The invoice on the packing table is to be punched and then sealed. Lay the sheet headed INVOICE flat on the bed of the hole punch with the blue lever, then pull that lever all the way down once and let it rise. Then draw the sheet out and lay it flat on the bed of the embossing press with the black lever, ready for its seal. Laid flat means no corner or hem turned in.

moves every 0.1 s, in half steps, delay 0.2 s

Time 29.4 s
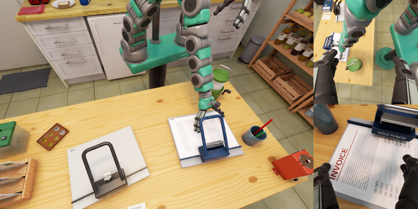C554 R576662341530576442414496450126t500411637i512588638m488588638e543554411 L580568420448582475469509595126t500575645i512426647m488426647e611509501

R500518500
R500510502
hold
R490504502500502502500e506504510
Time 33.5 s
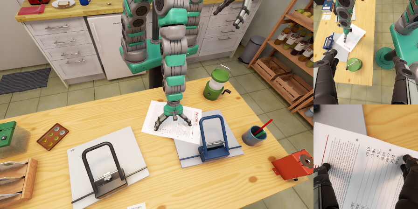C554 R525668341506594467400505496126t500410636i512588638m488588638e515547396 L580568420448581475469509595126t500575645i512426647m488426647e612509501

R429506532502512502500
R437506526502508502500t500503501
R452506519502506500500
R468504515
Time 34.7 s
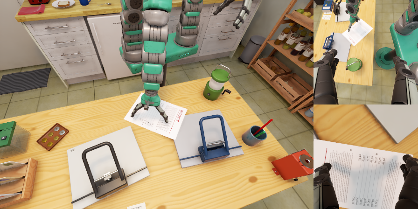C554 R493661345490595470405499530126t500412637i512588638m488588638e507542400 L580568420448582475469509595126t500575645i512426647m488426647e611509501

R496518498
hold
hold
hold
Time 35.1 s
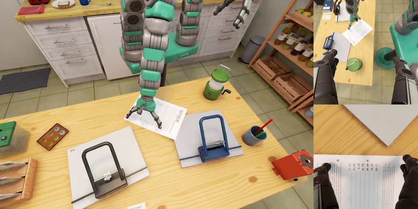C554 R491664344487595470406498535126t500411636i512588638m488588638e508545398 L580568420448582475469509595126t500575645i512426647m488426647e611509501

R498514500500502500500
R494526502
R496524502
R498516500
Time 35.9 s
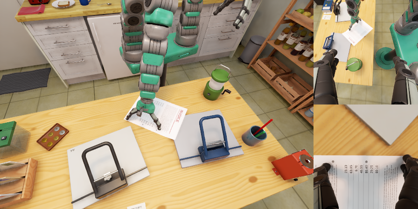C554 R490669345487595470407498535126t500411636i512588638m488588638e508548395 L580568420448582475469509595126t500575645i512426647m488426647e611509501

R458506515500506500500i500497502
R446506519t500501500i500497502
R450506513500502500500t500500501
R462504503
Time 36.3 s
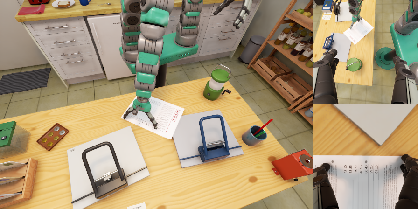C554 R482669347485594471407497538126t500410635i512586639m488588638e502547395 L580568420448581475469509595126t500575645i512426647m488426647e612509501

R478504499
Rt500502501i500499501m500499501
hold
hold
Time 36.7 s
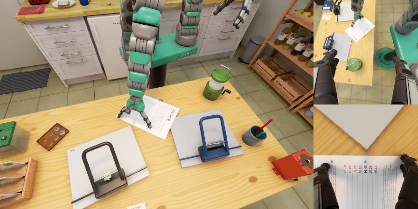C554 R477669348485595471408497538126t500410636i512584641m488587638e497546394 L580568420448582475469509595126t500575645i512426647m488426647e612509501

Ri500499500
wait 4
Rt500505503i500498501m500496502
R498502500t500508504i500495502m500494503
Rt500509505i500494503m500492504
Rt500508505
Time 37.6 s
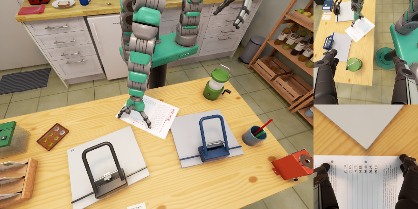C554 R477669348485595471408498538126t500411636i512582641m488587638e497546394 L580568420448582475469509595126t500575645i512426647m488426647e611509501

hold
hold
Rt500507504i500498501m500494504
Rm500493504
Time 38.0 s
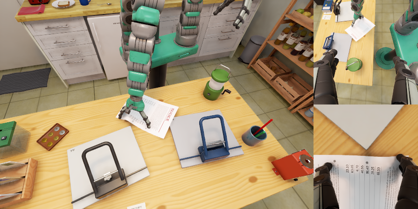C554 R477668348486595471408498538126t500414638i512577644m488585639e497546394 L580568420448582475469509595126t500575645i512426647m488426647e611509501

Rt500510506i500495503m500490506
Rt500508504i500497502m500491505
Rt500507503i500499501m500492504
Rt500506503
Rt500504503i500501500m500493504
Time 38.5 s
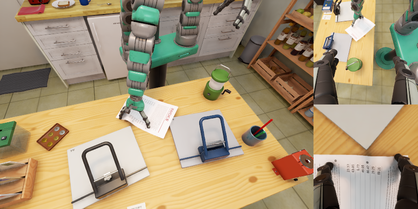C554 R477668348486595471408498538126t500416640i512574646m488584641e497546394 L580568420448582475469509595126t500575645i512426647m488426647e611509501

Rm500494504
R500510500t500503502i500501500m500494503
R500510500t500504502m500494503
hold
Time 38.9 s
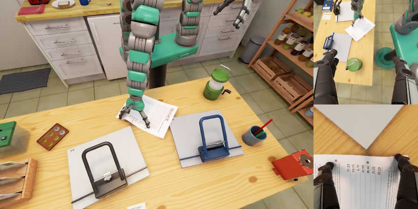C554 R477668348486595470408499538126t500416641i512576646m488584641e497545394 L580568420448582475469509595126t500575645i512426647m488426647e611509501

hold
Rt500503502
R500510496
R500510484502496502500
R495510470500492502500
R485510460500488502500
R475510457500484502500m500494503
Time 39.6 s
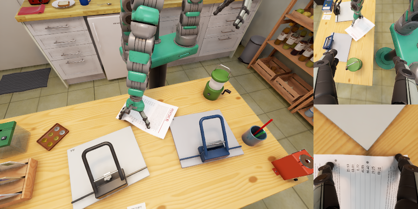C554 R477668344487595470407499535126t500416640i512576646m488584641e495546392 L580568420448581475469509595126t500575645i512426647m488426647e611509501

R473510457500482502500t500504502
R477508461500482502500
R481508466500484502500
R487508476500490500500
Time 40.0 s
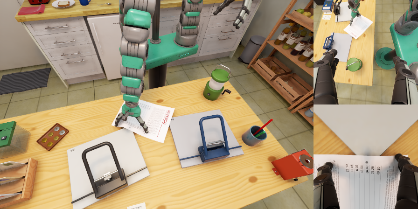C554 R473668335491595469403498523126t500414639i512576646m488584641e486546386 L580568420448581475469509595126t500575645i512426647m488426647e612509501

hold
hold
R498510498
hold
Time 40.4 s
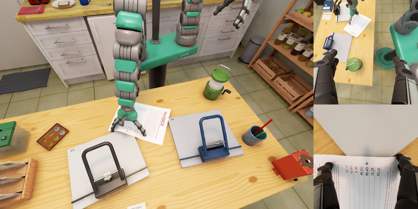C554 R471668332492595469402498519126t500414640i512578645m488583641e483547384 L580568420448581475469509595126t500575645i512426647m488426647e611509501

R500500500500500500500
hold
hold
hold
hold
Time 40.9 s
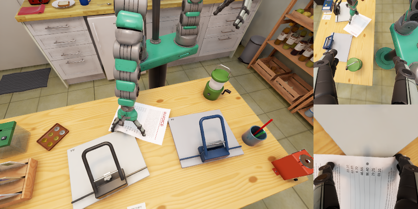C554 R471668332492595469402498520126t500417641i512576645m488581642e483546384 L580568420448582475469509595126t500575645i512426647m488426647e611509501

R500500500
hold
hold
hold
R500500500
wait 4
Rt500499499i500503498m500501500
Rt500495497i500509495m500505497
Rt500493495i500511493m500507495
Ri500509494
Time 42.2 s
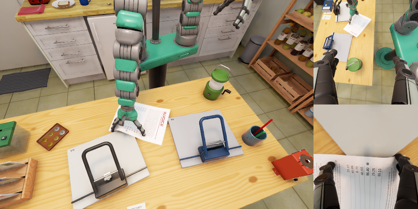C554 R471668332492595469402498519126t500417641i512579644m488582642e484546384 L580568420448582475469509595126t500575645i512426647m488426647e611509501

hold
hold
hold
R500496500
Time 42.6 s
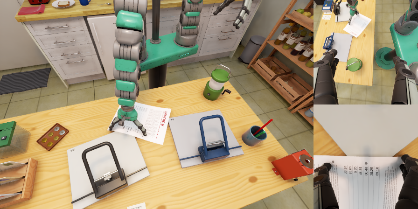C554 R471668332492595469402498519126t500411637i512587638m488588638e483546384 L580568420448582475469509595126t500575645i512426647m488426647e611509501

R500482500
R506468496496498502500
R536462487482498508500
R565468480468498515500
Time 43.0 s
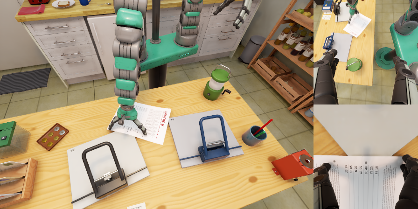C554 R473663332491594466402497519126t500411637i512588638m488588638e484544386 L580568420448582475469509595126t500575645i512426647m488426647e611509501

R583482478460498519500
R581496476460500519500
R556512483470500513500
R526524493484498506500
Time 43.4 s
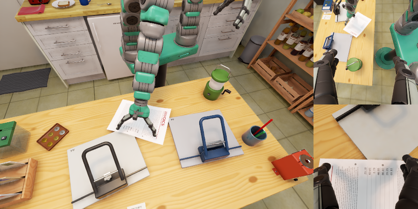C554 R489660326480579443403490520126t500411637i512588638m488588638e513550398 L580568420448582475469509595126t500575645i512426647m488426647e611509501

R508518498
hold
hold
R500502500
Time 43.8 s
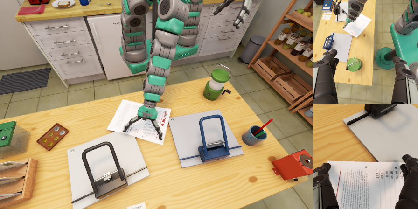C554 R491662325479576439403489520126t500411637i512588638m488588638e520556399 L580568420448582475469509595126t500575645i512426647m488426647e611509501

R502512500500502500500
R502522500
R500524500
R500518500
R500510500
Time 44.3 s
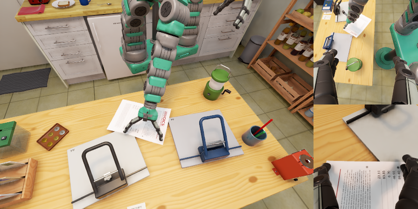C554 R491666325479576439403489521126t500411637i512588638m488588638e521559398 L580568420448582475469509595126t500575645i512426647m488426647e611509501

R500506500
R498506496502496502500
R496504488502492502500
R491506478500486502500
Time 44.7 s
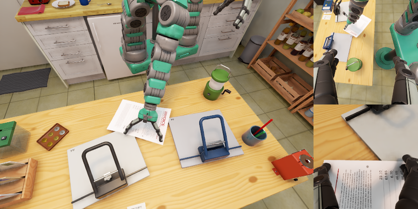C554 R491667325479576439403490520126t500411636i512588638m488589637e520560397 L580568420448582475469509595126t500575645i512426647m488426647e611509501

R487506468500480502500
R485504460500476502500
R483506458500472502500t500502502
R481506458500470502500t500503502m500499501
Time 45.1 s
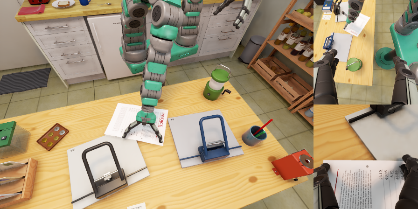C554 R490667320487577437401489508126t500409635i512588638m488588637e508557389 L580568420448581475469509595126t500575645i512426647m488426647e612509501

R481504458500470500500
R481504458498470500500t500505503
R481504458498470502500t500505503
R479504461498472502500
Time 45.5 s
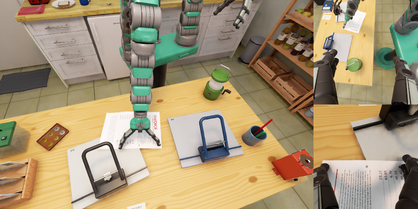C554 R487667311501577436402489486126t500409635i512588638m488589637e486555380 L580568420448581475469509595126t500575645i512426647m488426647e612509501

R477504465498476500500
R477506475500484500500t500505504
R477502481500490502500t500505504
R486484488498494502500t500506504m500498501
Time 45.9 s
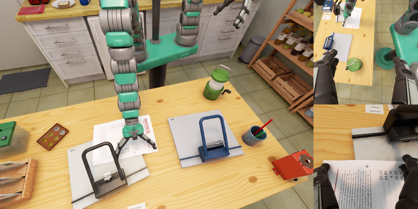C554 R483667303513576437406489468126t500410636i512588638m488589638e467557374 L580568420448581475469509595126t500575645i512426647m488426647e612509501

R488468496
R468468517494500498500t500500499m500499500
R443480536492500494500t500497498m500501500e421490538
R427490546490498490500e393502545
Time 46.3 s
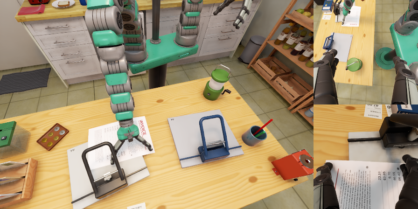C554 R479663302515576437407489465126t500415639i512588638m488587638e460554377 L580568420448581475469509595126t500575645i512426647m488426647e611509501

R425498552492498490500e383512549
R427500550490498490500t500499499e381520553
R433502546492498490500e387524555
R447504537494500492500e409524546
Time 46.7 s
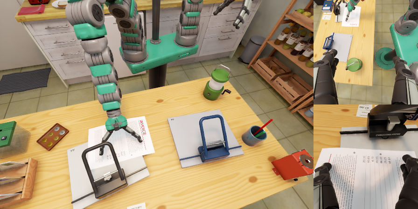C554 R464661312519570431407492465126t500412637i512588638m488588638e436556388 L580568420448581475469509595126t500575645i512426647m488426647e612509501

R461500523494500496500
R480500511
R494500504500500498500
hold
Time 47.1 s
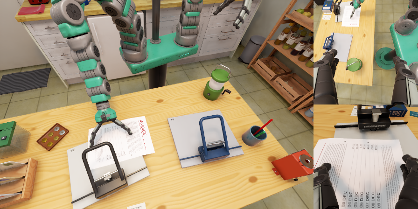C554 R454661319523565428406494465126t500411637i512588638m488588638e422560396 L580568420448581475469509595126t500575645i512426647m488426647e612509501

hold
hold
Re510494494
Re520490487
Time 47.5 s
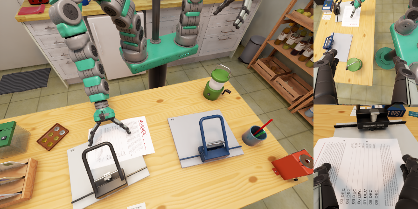C554 R454661319523565428406495465126t500411637i512588638m488588638e422560396 L580568420448582475469509595126t500575645i512426647m488426647e611509501

Re524488487
Re526490487
Re528490485
Re530490485
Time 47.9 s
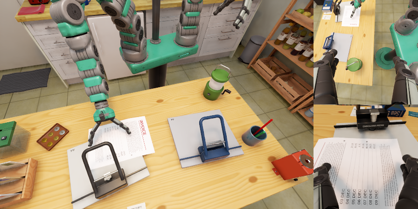C554 R454661319523565428406495465126t500411637i512588638m488588638e426558393 L580568420448582475469509595126t500575645i512426647m488426647e611509501

R502506500500502500500
R500518502500506500500e534506481
R498524504500506502500
R498520502
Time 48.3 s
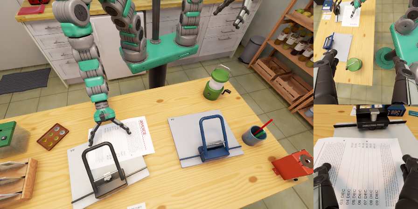C554 R453663320521566428406495468126t500411637i512588638m488588638e432557390 L580568420448582475469509595126t500575645i512426647m488426647e611509501

R500512500
hold
R498506498
R492506490500498502500
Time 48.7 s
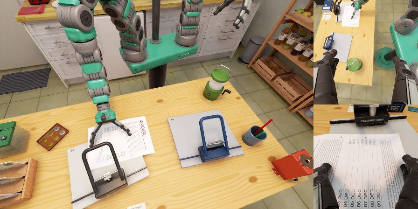C554 R453665320521565427405495468126t500411636i512588638m488588638e434559388 L580568420448582475469509595126t500575645i512426647m488426647e611509501

R481506480500494502500m500500499
R471506471500492502500m500500499
R465504465500490500500
R463504463500490500500t500502502e442524498
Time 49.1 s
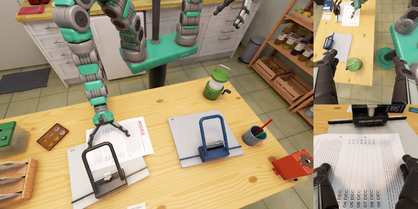C554 R449665315524566429407495464126t500409635i512588638m488587638e427561388 L580568420448581475469509595126t500575645i512426647m488426647e612509501

R463504463498492502500t500502502e458522493
R461504461498492502500t500503502e460522491
R465506465500492502500e476516485
R473506471500494502500
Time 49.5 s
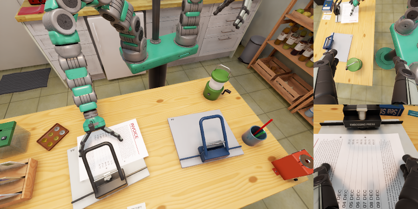C554 R442665307530565430410496457126t500410636i512588638m488588637e415565388 L580568420448581475469509595126t500575645i512426647m488426647e612509501

R484506482
R492504490t500504502
hold
Rm500500501
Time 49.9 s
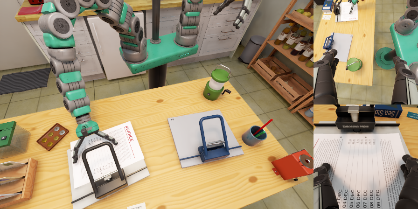C554 R439665304531566431411496456126t500410636i512588638m488588637e415565385 L580568420448581475469509595126t500575645i512426647m488426647e612509501

hold
R500504490t500502502i500499501m500501500
R503504478498498502500t500501501i500498501m500500499
R507504470m500499500
R507504466500498502500i500498501m500499501
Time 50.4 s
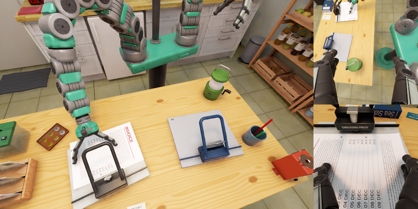C554 R440665303531566431411496455126t500411637i512587638m488589637e416565383 L580568420448582475469509595126t500575645i512426647m488426647e611509501

R505504466t500502501
R505504468498500502500
R503504476
hold
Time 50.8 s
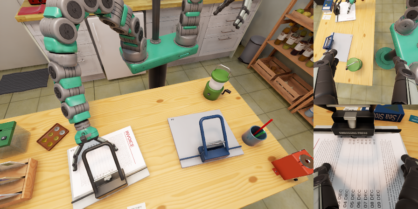C554 R442665295532566432411496454126t500411636i512585639m488589637e421566377 L580568420448582475469509595126t500575645i512426647m488426647e611509501

hold
hold
hold
R498504498
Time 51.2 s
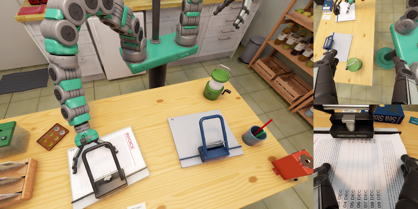C554 R442665295532566432411495454126t500411636i512585639m488589638e421566376 L580568420448582475469509595126t500575645i512426647m488426647e611509501

R496500502
R496482502
R498458506500502502500m500499500
R505438530502506500500t500499500i500503499
R509428556504512500500
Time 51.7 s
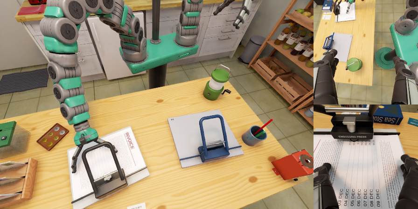C554 R441661296531566432411495455126t500412637i512585639m488588638e422562378 L580568420448582475469509595126t500575645i512426647m488426647e611509501

R509442556504512500500i500502499e508442566
R505470528e501472534
R502496508e502494506
hold
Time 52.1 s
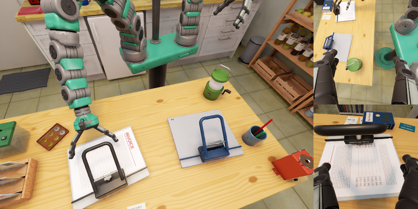C554 R443650305527567431408496461126t500411637i512588638m488588638e424551390 L580568420448582475469509595126t500575645i512426647m488426647e611509501

R500500500
hold
hold
R502492508500502500500
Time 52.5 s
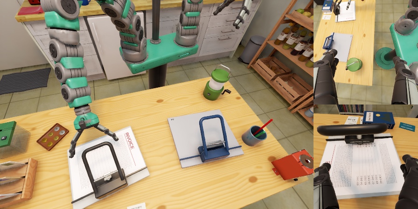C554 R443650305527567431408496461126t500411637i512588638m488588638e424551389 L580568420448582475469509595126t500575645i512426647m488426647e611509501

R505480522502504500500
R507466536502506500500
R507454546504510500500
R507450550504510500500
